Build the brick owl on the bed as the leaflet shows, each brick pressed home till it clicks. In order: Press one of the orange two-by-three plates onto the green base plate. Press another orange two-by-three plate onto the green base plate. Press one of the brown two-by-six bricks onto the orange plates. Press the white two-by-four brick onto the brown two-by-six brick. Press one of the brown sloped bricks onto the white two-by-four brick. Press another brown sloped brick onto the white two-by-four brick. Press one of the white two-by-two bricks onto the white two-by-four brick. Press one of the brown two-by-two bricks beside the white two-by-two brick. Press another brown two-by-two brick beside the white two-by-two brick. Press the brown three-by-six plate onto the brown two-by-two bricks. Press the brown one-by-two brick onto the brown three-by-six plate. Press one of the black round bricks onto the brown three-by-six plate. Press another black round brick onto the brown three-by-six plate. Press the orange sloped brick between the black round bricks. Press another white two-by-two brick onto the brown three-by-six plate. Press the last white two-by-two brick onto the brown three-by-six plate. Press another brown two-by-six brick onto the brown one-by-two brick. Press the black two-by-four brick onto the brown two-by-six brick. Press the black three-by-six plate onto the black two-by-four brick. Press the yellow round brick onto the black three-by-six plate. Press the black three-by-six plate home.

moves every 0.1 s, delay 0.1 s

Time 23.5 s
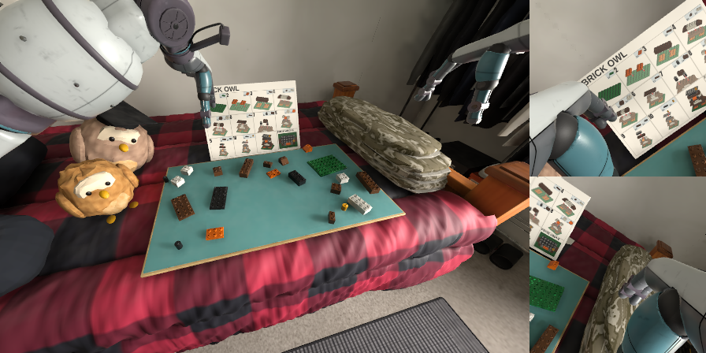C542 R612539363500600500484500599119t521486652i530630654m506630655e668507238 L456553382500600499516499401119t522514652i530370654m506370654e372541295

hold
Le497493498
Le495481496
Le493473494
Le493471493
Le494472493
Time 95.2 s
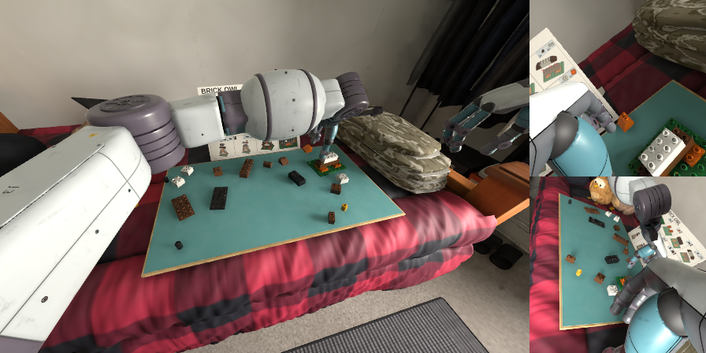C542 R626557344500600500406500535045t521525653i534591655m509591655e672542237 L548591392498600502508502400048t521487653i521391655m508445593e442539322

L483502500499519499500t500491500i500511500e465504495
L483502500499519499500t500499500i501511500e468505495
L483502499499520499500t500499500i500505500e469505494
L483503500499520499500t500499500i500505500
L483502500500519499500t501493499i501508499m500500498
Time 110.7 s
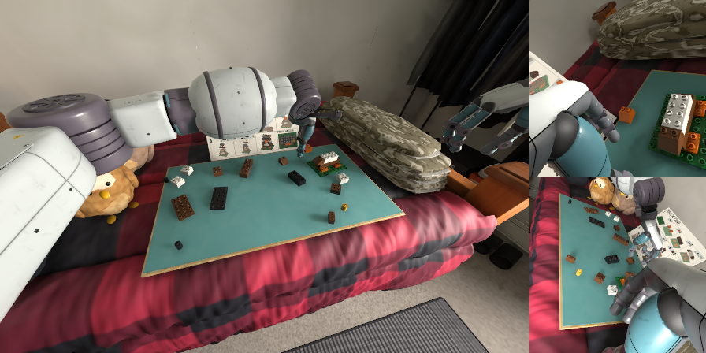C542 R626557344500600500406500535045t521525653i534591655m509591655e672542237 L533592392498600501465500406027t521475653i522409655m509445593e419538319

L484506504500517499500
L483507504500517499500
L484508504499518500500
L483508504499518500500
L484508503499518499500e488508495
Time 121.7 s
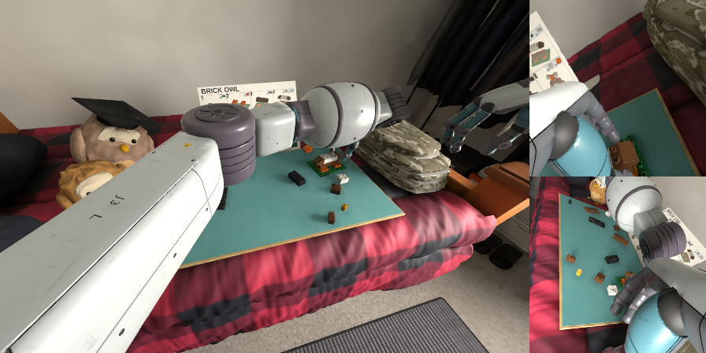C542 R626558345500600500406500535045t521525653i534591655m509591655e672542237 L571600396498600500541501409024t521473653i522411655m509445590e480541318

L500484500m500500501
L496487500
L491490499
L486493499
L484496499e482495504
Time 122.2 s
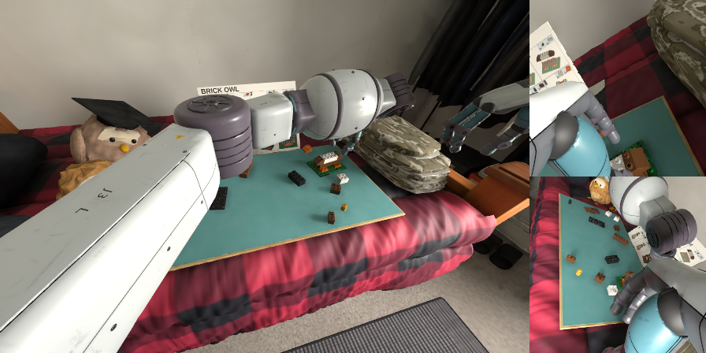C542 R626558345500600500406500535045t521525653i534591655m509591655e672542237 L570592396498600500540501409024t521473653i522411655m509445592e477537319

L489499499
hold
hold
hold
hold
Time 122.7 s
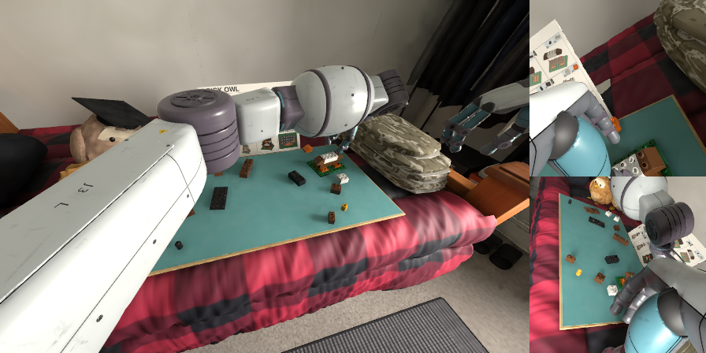C542 R626557344500600500406500535045t521525653i534591655m509591655e672542237 L565591395498600500541501409024t521473653i522411655m509445592e472536320

Lt500504501i501494501m499500505
Lt500517503i501482503m498494528
Lt500529502i508468501m497466553
Lt501531499i506471498m500438554
Lt500525496i508479496m502438532
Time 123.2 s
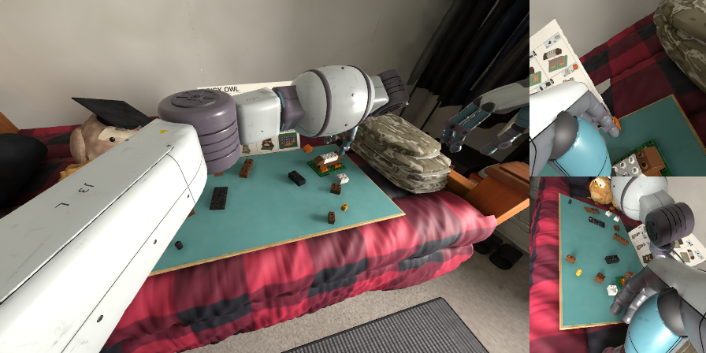C542 R626557344500600500406500535045t521525653i534591655m509591655e672542237 L565591395498600500541501409052t521489656i524392657m507439622e472536320

Li506489497m502456509
Lm502478500
hold
hold
Lm500499500
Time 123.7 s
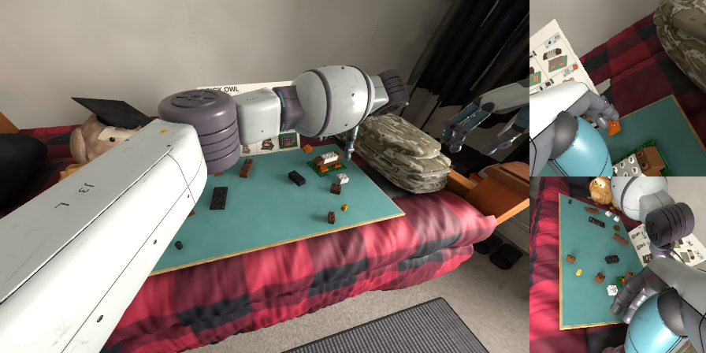C542 R626557344500600500406500535045t521525653i534591655m509591655e672542237 L565591395498600500541501409119t521513652i534371653m509371654e472536320

L498499500500499500500t500492501i500507501m500504500
L493497499500498500500t500488501i500510501m500508500
L483496498500497500500t500486501i500512501m500511500
L470496497500495500500t500488500i500511500m500511500
L458498497499492500500t500489500i500511500m500511500e463499504
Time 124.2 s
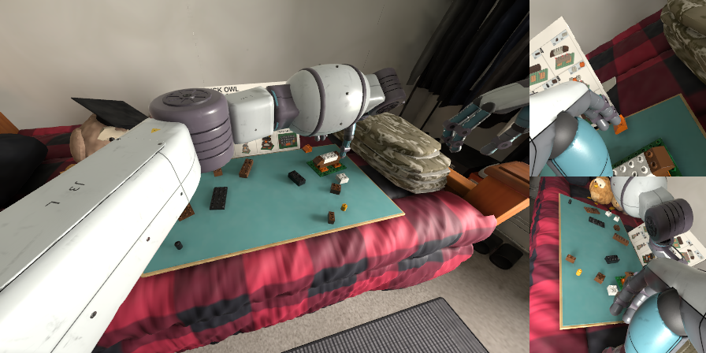C542 R626558344500600500406500535045t521525653i534591655m509591655e672542237 L560590395498600500544501410099t521500653i534382655m509379654e469536321

L450500496499491500500t500489500i500511500m500511500e458499504
L446501495499490500500t500489500i500511500m500511500e453501502
L445501494499490500500t500488500i500511500m500511500e455502501
L445502494499490500500t500489500i500511500m500511500e456503499
L445503494499490500500t500490500i500511500m500511500e456503497
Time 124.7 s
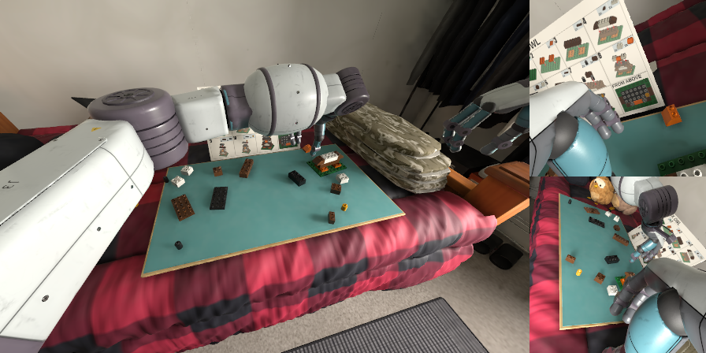C542 R626557344500600500406500535045t521525653i534591655m509591655e672542237 L533590392499600500559501419065t521483653i534400655m509396654e446536322

L445503495499490500500i500505500m500511500e456495495
L445503495499490501500t500499500i500504500m500505500e457486493
L445503494499490501500t500499500m500504500e460489492
L445504494499490500500t500501500i500502500m500501500e459489490
L445504495500490500500t500495500i500503500m500503500e462482489
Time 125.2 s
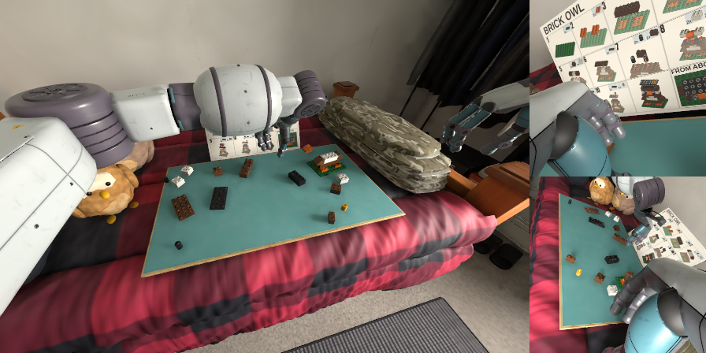C542 R626557344500600500406500535045t521525653i534591655m509591655e672542237 L503592389499600500572500431048t521476653i534409655m509408654e422534320

L445504495499490500500t500499500i500501500m500501500e463475487
L445503495499490500500t500498500i500501500m500501500e465479486
L445505494499490500500t500501500i500499500e464492485
L445505494500490500500e465501485
L445506495500490500500e464504483
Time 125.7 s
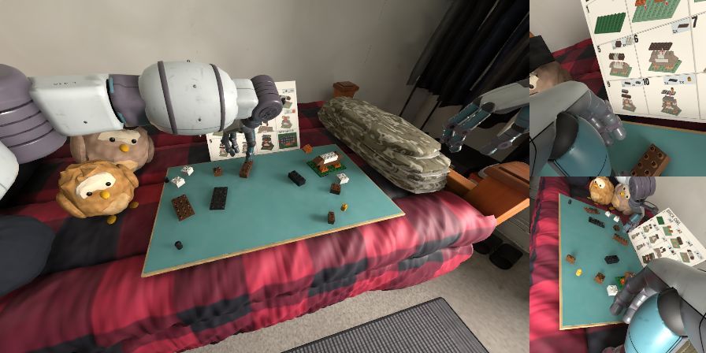C542 R626557345500600500406500535045t521525653i534591655m509591655e672542237 L474595386500600500584500445044t521475653i534410655m509409654e401525312

L446505495499490500500e467504483
L446505494499490500500e468504482
L446506494500490501500e469503481
L446506495500490501500e470503480
L450506495500491500500e472503480
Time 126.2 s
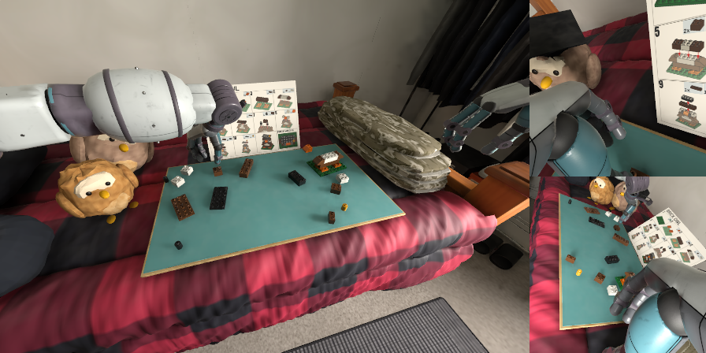C542 R626557344500600500406500535045t521525653i534591655m509591655e672542237 L444597383500600500593500462045t521475653i534410655m509409654e383527302

L457507495500492500500e477504483
L467506496500494501500e485502488
L478505498499496501500
L489503499
L495503499500499500500
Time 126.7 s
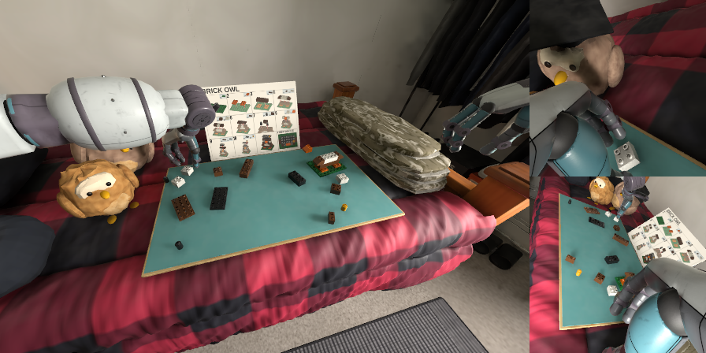C542 R626558345500600500406500535045t521525653i534591655m509591655e672542237 L426601381500600500596500473045t521475653i534410655m509409654e372529294

hold
hold
hold
L498501501
L496504503
L495509503
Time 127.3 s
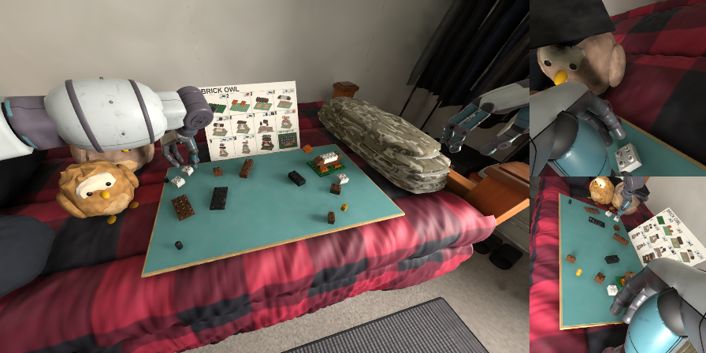C542 R626558345500600500406500535045t521525653i534591655m509591655e672542237 L425601381500600500596500473045t521475653i534410655m509409654e371530294

L496512503
L498513502
L500512500
L500509499
L500505500
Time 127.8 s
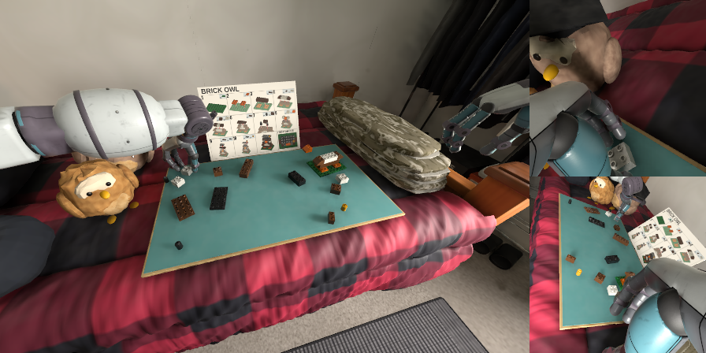C542 R626558345500600500406500535045t521525653i534591655m509591655e672542237 L423608382500600500596500473045t521475653i534410655m509409654e371533294

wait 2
Lt500499500i500502500m500501500
Lt500495500i500505500m500504500
Li500505500m500504500
Lt500496500i500505500m500504500
Lt500496500i500505500m500504500
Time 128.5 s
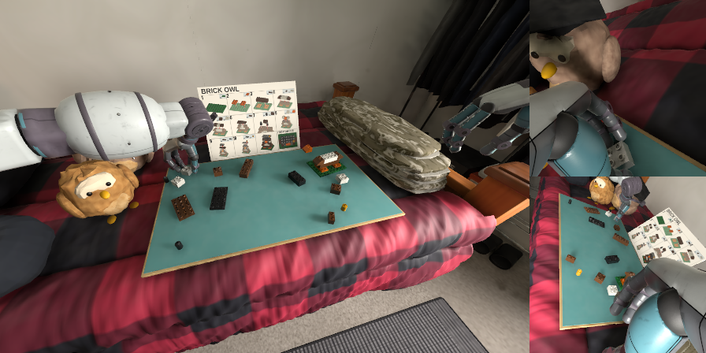C542 R626558345500600500406500535045t521525653i534591655m509591655e672542237 L423608382500600500596500473038t521471653i534414655m509413654e371534294

Li500505500m500504500
Lt500496500i500505500m500504500
Lt500496500i500505500m500504500
Lt500501500i500500499m500504500
Lt500496499i499503499m500501499
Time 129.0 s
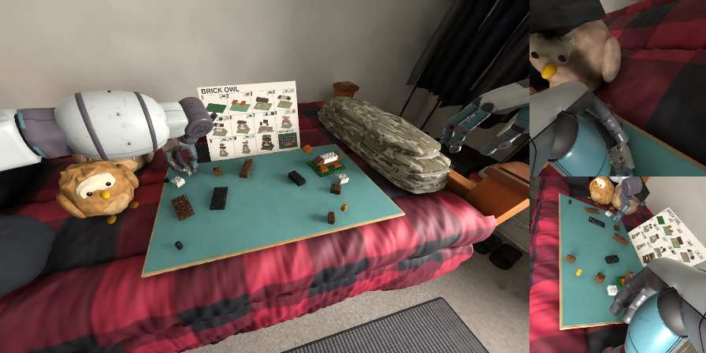C542 R626558345500600500406500535045t521525653i534591655m509591655e672542237 L423608382500600500596500473029t521468653i534420655m509418654e371534294

Lt501487497i499506498m500504498
Lt502479495i499510498m499507497
Lt502479494i499510497m499508497
Lt502479494i499511497m499509497
Li498512497m500510497
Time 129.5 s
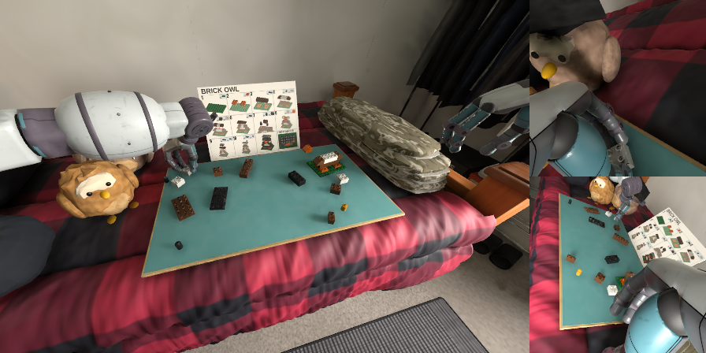C542 R626558345500600500406500535045t521525653i534591655m509591655e672542237 L423608382500600500596500473026t521466653i534420655m509418654e371534294

hold
hold
L503497500
L508492500500501500500e504492503
L518488501500503500500
L528486502500505500500
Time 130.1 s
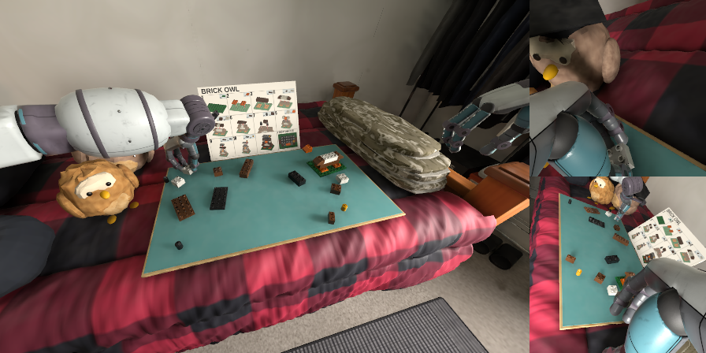C542 R626558345500600500406500535045t521525653i534591655m509591655e672542237 L426606382500600500596500472026t521466653i534420655m509419654e372532294

L539487503500507500500
L546486504500508500500e523492517
L550486504500508500500e526490518
L551486504500509500500e528491518
L551487504500509500500i499513496e530493518
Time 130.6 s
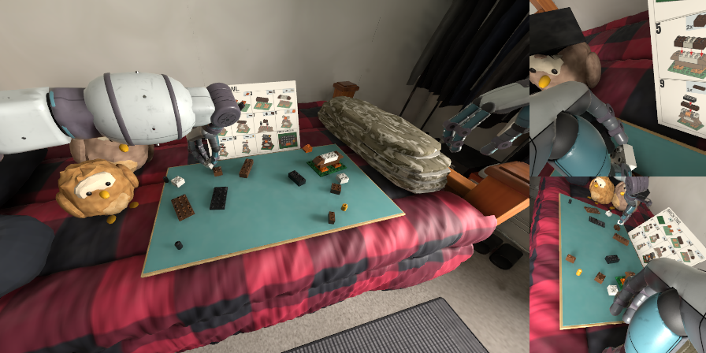C542 R626557344500600500406500535045t521525653i534591655m509591655e672542237 L449598384500600500591500459024t521465653i534420655m509421654e382528302

L551488504500509500500e530495517
L551489503501509500500e531494516
L551490503501509500500e532493515
L552490504500509499500e534495515
L552491504500509499500e534497514
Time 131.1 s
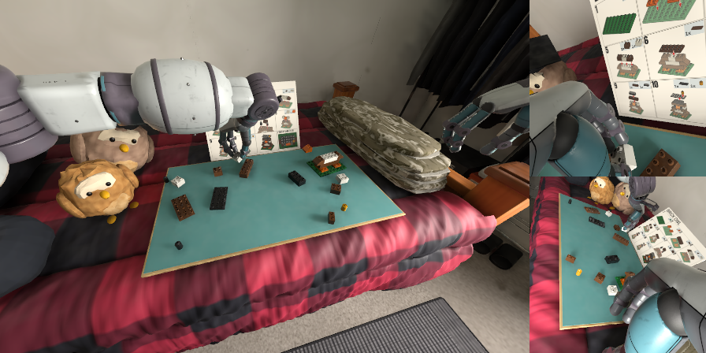C542 R626557345500600500406500535045t521525653i534591655m509591655e672542237 L476592386499600501583501445024t521465653i534420655m509421654e399524311

L552491504501509499500e536495513
L551491504501509500500
L551492503501509500500
L552494504500509499500e536499509
L552494504500510499500e538496508
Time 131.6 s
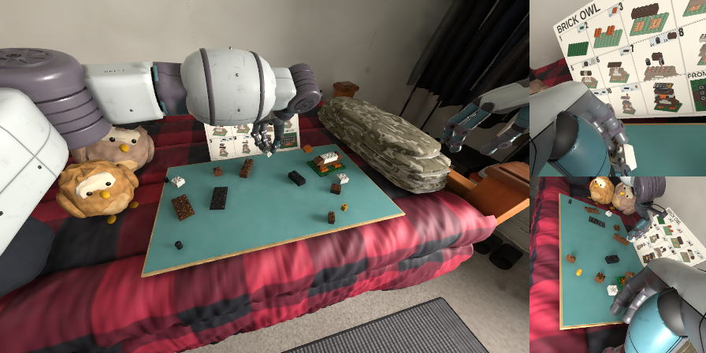C542 R626557345500600500406500535045t521525653i534591655m509591655e672542237 L504588388500600501573501431024t521465653i535420655m509421654e419523318

L552494504501510500500e537496506
L552495503501509500500e539498505
L552496503501509499500t503480495i497513496e539499504
L552497504501509499500e541500503
L552499504501509499500e542502502
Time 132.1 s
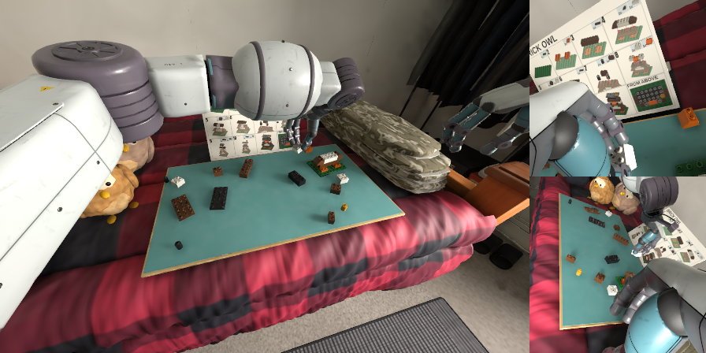C542 R626557344500600500406500535045t521525653i534591655m509591655e672542237 L533585390500600501560501420024t521465653i534420655m509421654e441521321

L552501504501509499500e540512501
L550504504501509499500e537521500
L543509503501508499500
L533512503501506499500
L520513502501504499500
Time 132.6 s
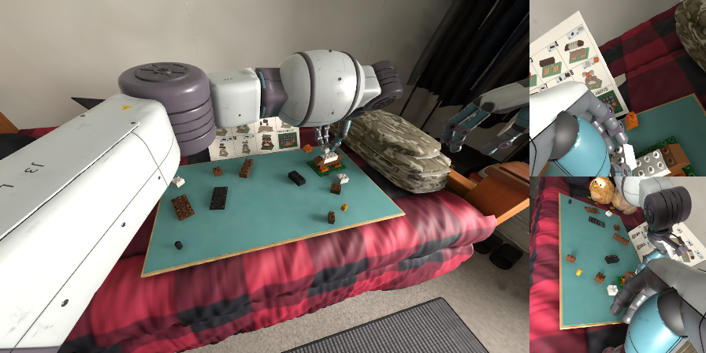C542 R626557344500600500406500535045t521525653i534591655m509591655e672542237 L558587391501600500546500411024t521465653i533420655m509421654e462527321

L509511501
L501507501
L499503500501500500500
L499501500
hold
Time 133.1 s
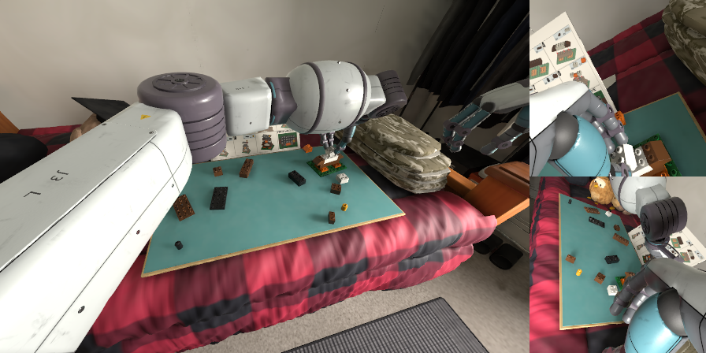C542 R626557344500600500406500535045t521525653i534591655m509591655e672542237 L562591392501600502544501410024t521465653i533420655m509421654e467530321

L500501501500500501500
L502501501498499507500
L504501502496497514500
L506501501495497517500e547503489
L506500501496497516500e544521488
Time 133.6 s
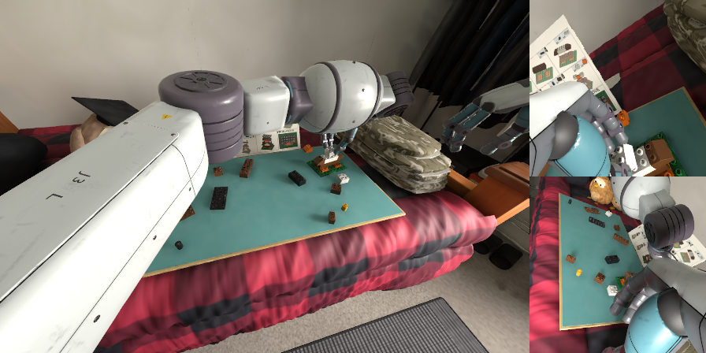C542 R626557344500600500406500535045t521525653i534591655m509591655e672542237 L563591393488599498546503411024t521465653i533420655m509421654e475530319

L502501500498498510500e528523493
hold
hold
hold
hold
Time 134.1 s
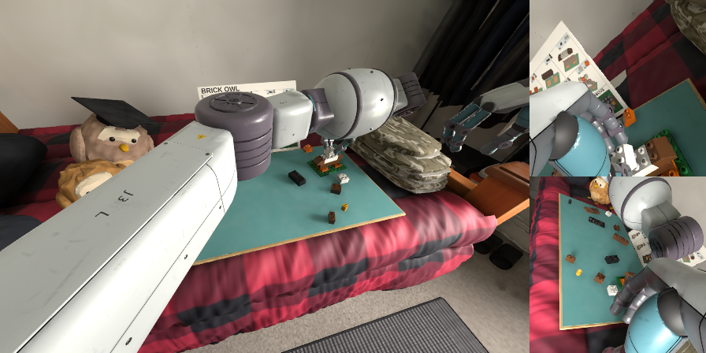C542 R626557344500600500406500535045t521525653i534591655m509591655e672542237 L563591392476597494548506412024t521465653i533420655m509421654e487536316

hold
hold
hold
L499500499500499500500
L498501499500498500500
L498502500
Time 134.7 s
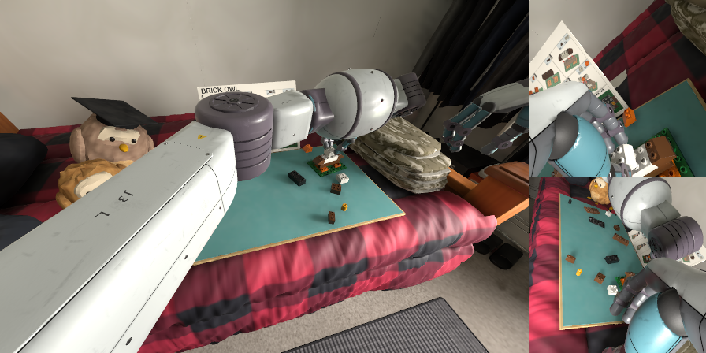C542 R626557344500600500406500535045t521525653i534591655m509591655e672542237 L563591392476597494548507413024t521465653i533420655m509421654e487536316

L499503500
L500503500
hold
L500501500
hold
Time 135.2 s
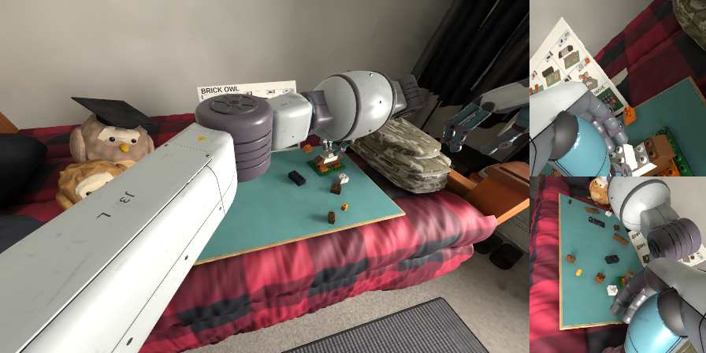C542 R626557344500600500406500535045t521525653i534591655m509591655e672542237 L562592392476597494549507413024t521465653i533420655m509421654e487537316

hold
L500500500
L500499500t502485496i499510497m499505498
Lt501495499i500504499m500502499
Lt500501500i500499500m500499500
L500499500
Li500499500m500499500
Lt500501500i500499500m500498500
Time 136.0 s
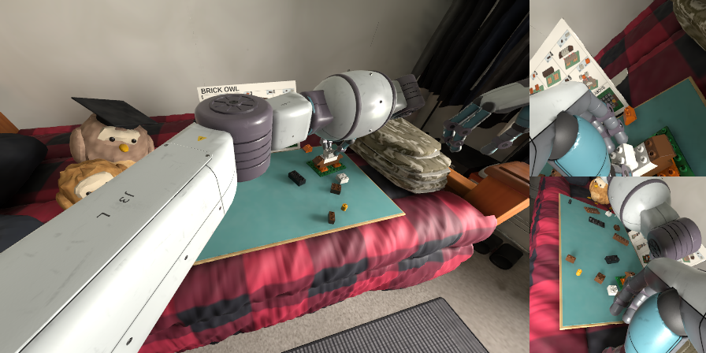C542 R626557344500600500406500535045t521525653i534591655m509591655e672542237 L562592392476597494549507413027t521467653i534418655m509420654e487537316

Lt500503500i500497500m500497500
Lt500504500i499497500m500497500
Lt500502500m500497500
Li500498499
Lm500497500
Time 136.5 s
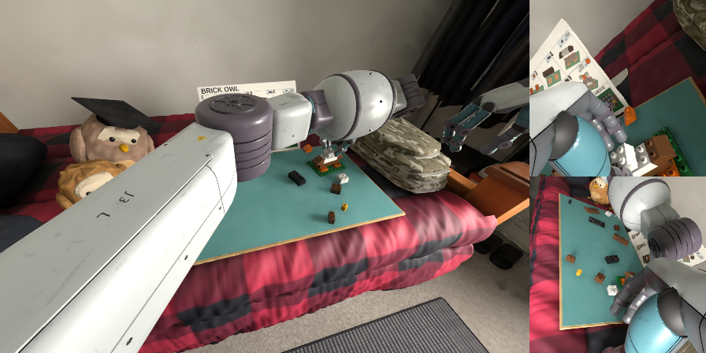C542 R626557344500600500406500535045t521525653i534591655m509591655e672542237 L562592392476597494549507413034t521470653i533415655m509417654e487537316

Lt500503500i501496500m500494501
Lt500504500i500495500
hold
hold
Lm500499500
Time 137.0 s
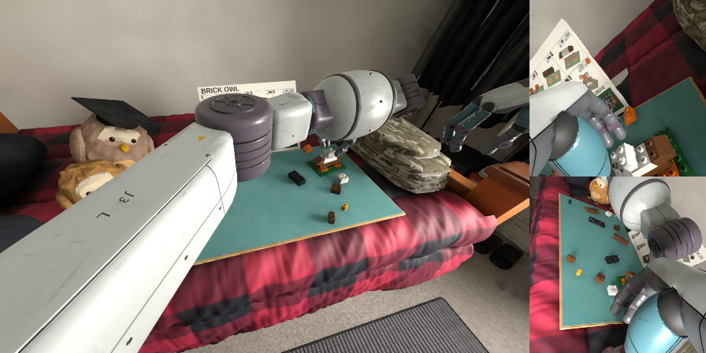C542 R626557344500600500406500535045t521525653i534591655m509591655e672542237 L562592392476597494549507413042t521473653i533410654m509411655e487537316

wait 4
L500495500
L500490500500500499500
L499491500501503493500
L498495500502506487500
L495496501503506484500e453504511
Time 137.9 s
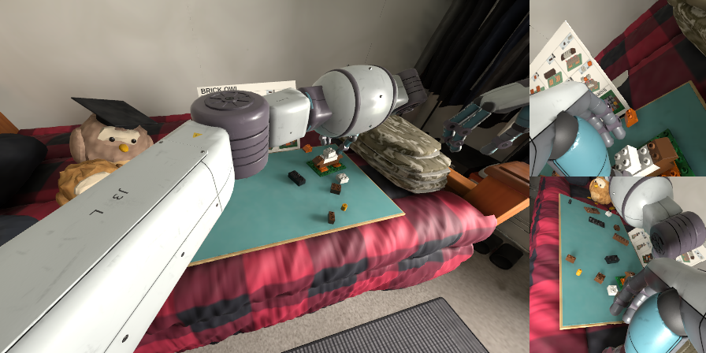C542 R626557344500600500406500535045t521525653i534591655m509591655e671542237 L563589392480598495548505412044t521474653i533409654m509410655e483536317

L495496499503506485500e456499509
L499497496502504490500e471494505
L503499492e489492502
L506501486e497495500
L507502483499500500500
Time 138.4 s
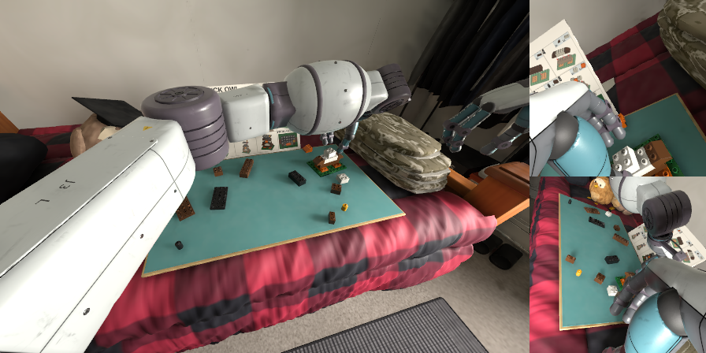C542 R626557344500600500406500535045t521525653i534591655m509591655e672542237 L563588391500600500541500409044t521474653i533409654m509410655e467535321

L505503486
L503505491
L501506497
L501507499
L500507500
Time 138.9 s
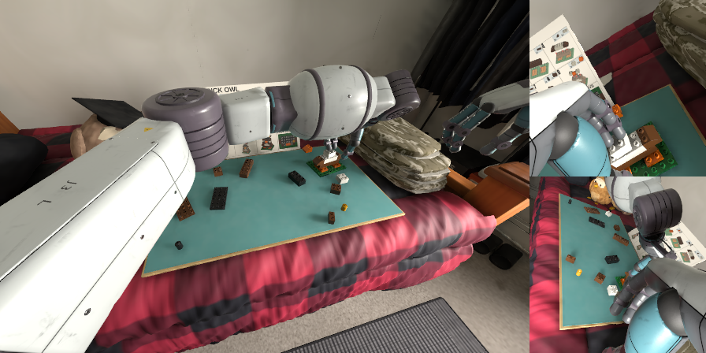C542 R626558345500600500406500535045t521525653i534591655m509591655e672542237 L565590385500600500541500409044t521474653i533409654m509410655e467536321

L500507500
L500508500
L500510500
L500512500
L500514500i501500501
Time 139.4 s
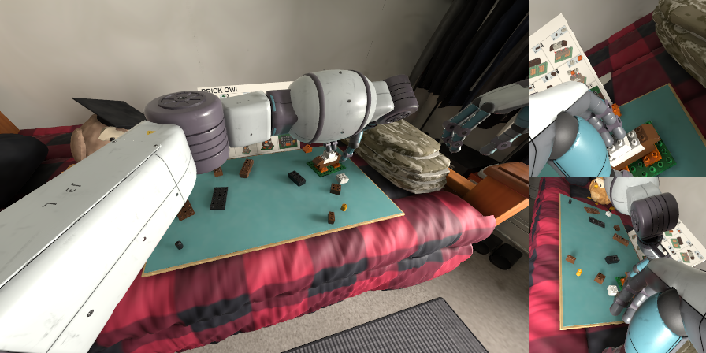C542 R626557345500600500406500535045t521525653i534591655m509591655e672542238 L565592385500600501540501409044t521474653i533410654m509410654e467537321

L499516500m499500502
L499517500
hold
L499517499i500498500m499499503
hold
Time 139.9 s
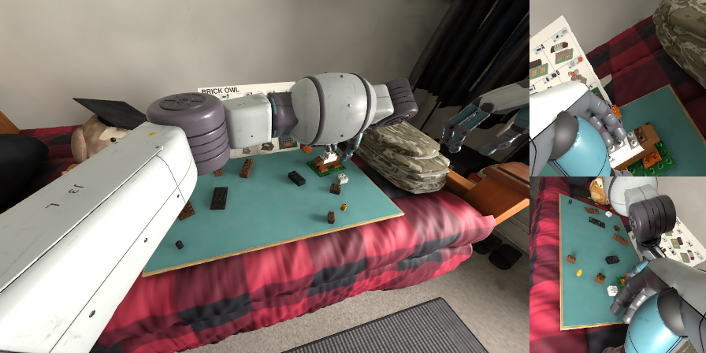C542 R626557345500600500406500535045t521525653i534591655m509591655e672542238 L566592386499600503540503408043t521474653i534411655m510410653e467538322

hold
L499512500i500497501m498498504
L499506500e497500500
L499501500
R499500501 L498498499
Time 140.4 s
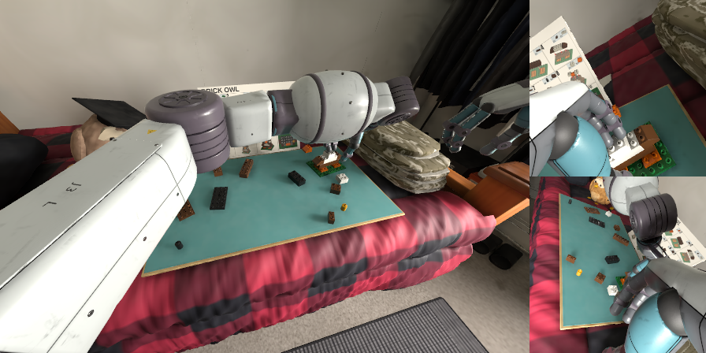C542 R626558345500600500406500535045t521525653i534591655m509591655e672542237 L566591385499600502540502408044t521474653i534409655m508410655e467537321

R494501501 L498496499
R488503502 L498493500t500501500i500500499
R478508504 L497490500i500501499m501500498
R468514505 L494487500
R460520507 L481486499m501501498
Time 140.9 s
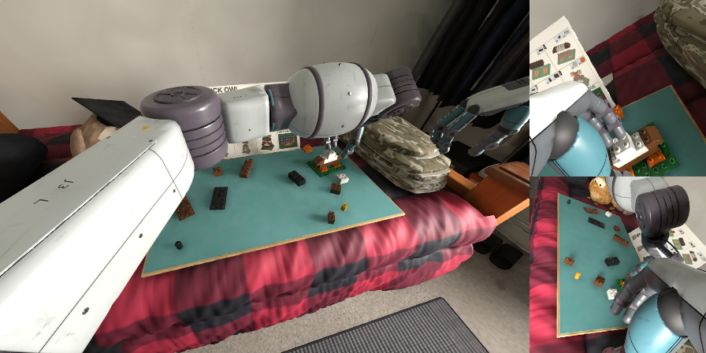C542 R619560346500600500406500535045t521525653i534591655m509591655e671541238 L564588384500600500541500409045t521475653i534409654m508409656e466535321

R455523508 L467487498e465491503
R452524508 L455491498500501500500e453493503
R452525507 L449495497e447497501
R453527507 L446501497499501500500e446502499
R454528508 L446503497e446502496
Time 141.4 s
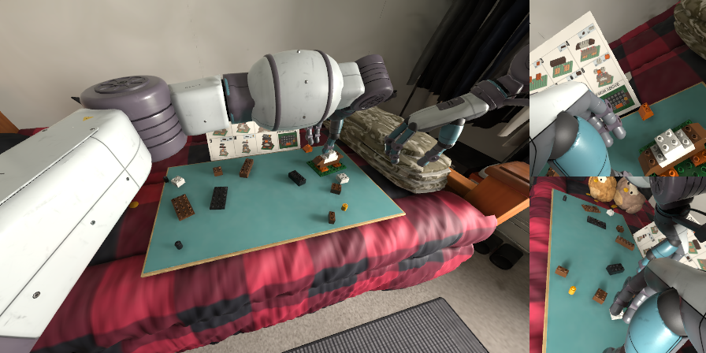C542 R595572350501600499406501535045t521525653i534591655m509591655e671536245 L544582383500600501539501408045t521475653i534409654m509409654e447532322

R455529508501500501500 L446506496e446504493
R456530507 L446507497499501500500e448504491
R457532506 L446508497e450505489
R460534506 L447509497e450505486
R468533506 L447509497499501500500e452505484
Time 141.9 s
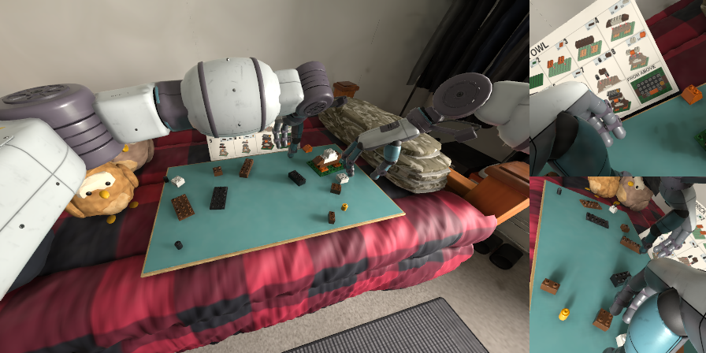C542 R571588354501600499406501535045t521525653i534591655m509591655e666527259 L514586382500600500538500408045t521475653i534409654m509409654e418534318

R476529504 L447510497e453505482
R486523502 L448511496e454506480
R494516501 L448511496e455506478
R499508500 L448512496500501500500e456506476
L448512497e459506475
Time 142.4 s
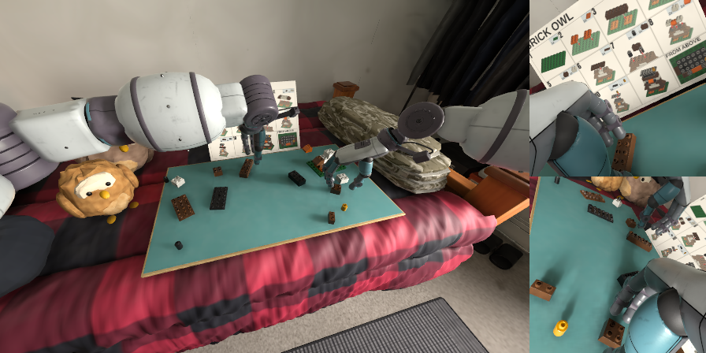C542 R562601355500600499406500535045t521525653i534591655m509591655e662524268 L486592380501600500537500407045t521475653i534409654m509409654e392537308

R500500500 L448513497e460506473
L450513497500501500500e463506472
L456513497e468506474
L465512498e477505480
L476511498
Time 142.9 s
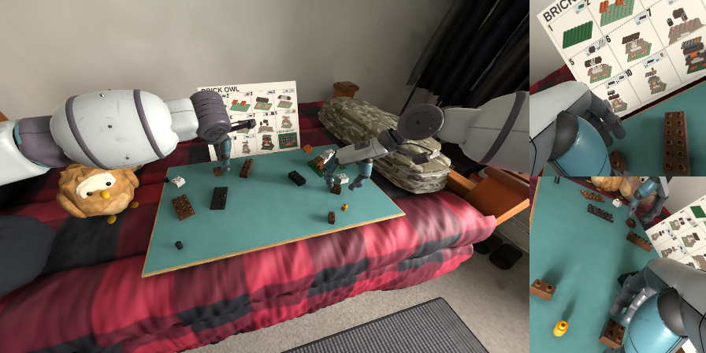C542 R562601355500600500406500535045t521525653i534591655m509591655e662524268 L460598378501600500535500406045t521475653i534409654m509409654e371540294

L486507499
L494504500
hold
R500500500 L500500500
hold
hold
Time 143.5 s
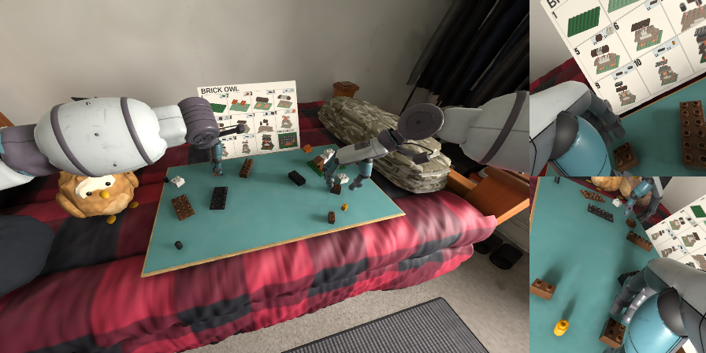C542 R562601355500600500406500535045t521525653i534591655m509591655e662524268 L455601378500600500536500407045t521475653i534409654m509409654e366542289

R498501502
R495502503
R494506504500499500500
R494510504
R496511503
R498510501
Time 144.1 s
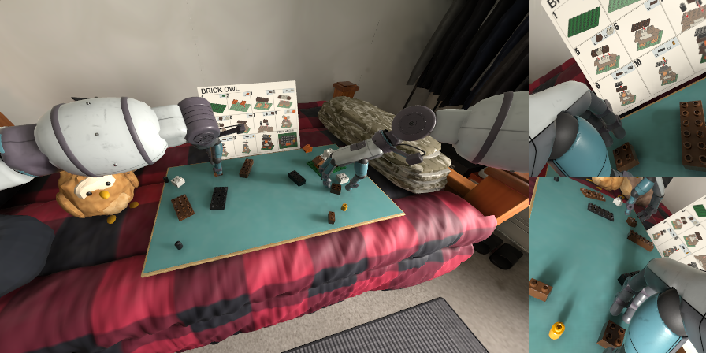C542 R559603357500600500406500534045t521525653i534591655m509591655e661523272 L455601378500600500536500407045t521475653i534409654m509409654e366542289

R500508500
R500505500
R500502500
hold
Rt500501500i500497500m500498500
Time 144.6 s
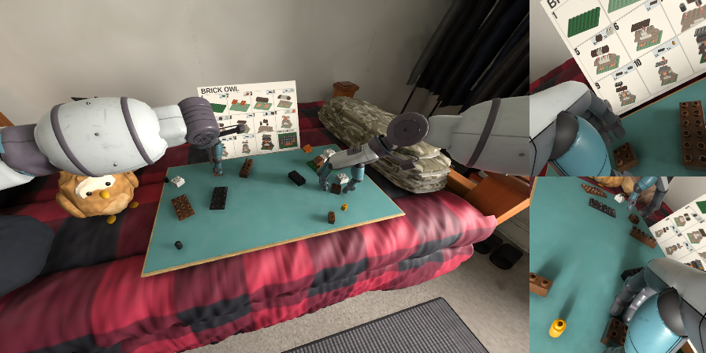C542 R559607357500600500406500534045t521525653i534591655m509591655e660524273 L455601378500600500536500407045t521475653i534409654m509409654e366542289

Rt500504500i500494500m500495500
Ri500494500
Rt500504500i500494500m500495500
Rt500504500i500494500m500495500
Ri500494500m500495500
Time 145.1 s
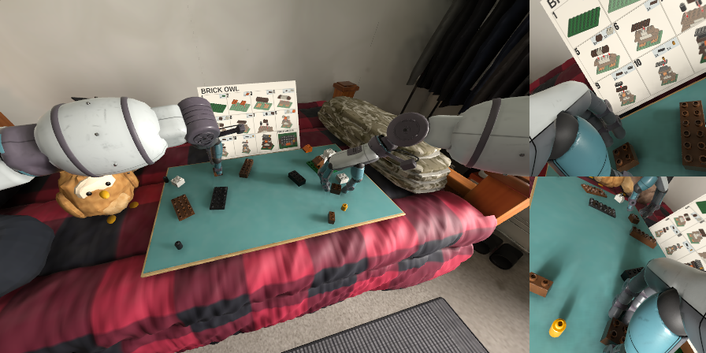C542 R559607357500600500406500534035t521529653i534584655m509585655e660524273 L455601378500600500536500407045t521475653i534409654m509409654e366542289

Rt500504500i500494500m500495500
Rt500499500i500499500m500495500
Rm500495500
Rt501508498i499494498m500497498
Rt501518496i499490497m500495497
